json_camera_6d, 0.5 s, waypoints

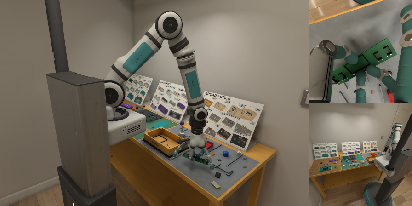R 206 283 951, -1 95 31, 52 -27 81, 24, tips 0 -21 133, 97 -31 141, 11 16 133, -11 16 133, -97 -32 141. Base. Camera 1465, 1 -95 -31
{"arm": {"position": [0.206, 0.283, 0.951], "rotation": [-0.855, -0.169, 0.491, 0.519, -0.266, 0.812], "gripper": 0.024, "thumb": [0.000, -0.021, 0.133], "index": [0.097, -0.031, 0.141], "middle": [0.011, 0.016, 0.133], "ring": [-0.011, 0.016, 0.133], "little": [-0.097, -0.032, 0.141]}, "base": [0.000, 0.000, 0.000]}

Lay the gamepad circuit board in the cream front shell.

{"arm": {"position": [0.173, 0.203, 1.015], "rotation": [-0.836, -0.178, 0.518, 0.548, -0.252, 0.798], "gripper": 0.009, "thumb": [0.000, -0.016, 0.131], "index": [0.097, -0.031, 0.141], "middle": [0.010, 0.013, 0.131], "ring": [-0.011, 0.012, 0.132], "little": [-0.097, -0.032, 0.141]}, "base": [0.000, 0.000, 0.000]}
